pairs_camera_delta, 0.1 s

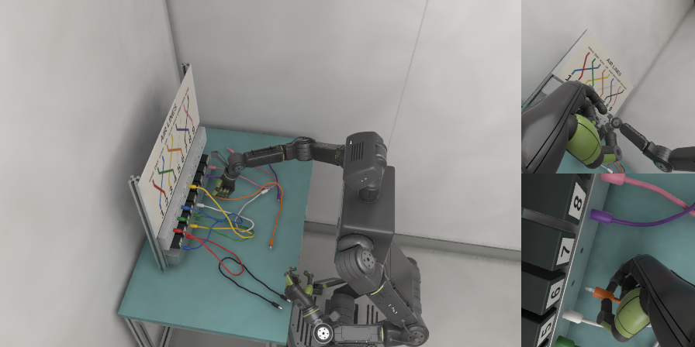R -207 108 2129, -56 82 6, 12 1 99, 2, tips 18 34 106, 18 57 108, 7 45 61, -10 43 55, -22 43 50. L 134 322 1677, 9 -82 57, 88 33 34, 17, tips 17 -25 106, 17 -69 108, 6 -44 75, -10 -40 66, -21 -39 59. Base. Camera 1746, -2 -64 -77

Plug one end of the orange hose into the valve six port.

R: position x=-5 y=-1 z=+1 rotation rx=-0.2 ry=-0.2 rz=-1.8 grip=-2 thumb thumb_x=+1 thumb_y=+11 thumb_z=-5 index index_x=+3 index_y=-12 index_z=-8 middle middle_x=+0 middle_y=+0 middle_z=+0 ring ring_x=+0 ring_y=+0 ring_z=+1 little little_x=+0 little_y=+0 little_z=+1 | L: position x=+0 y=+0 z=+0 grip=+1 thumb thumb_x=+0 thumb_y=+0 thumb_z=+0 index index_x=+0 index_y=+0 index_z=+0 middle middle_x=+0 middle_y=+0 middle_z=+0 little little_x=+0 little_y=+0 little_z=-1 | base forward=+0 left=+0 turn_left=+0.0
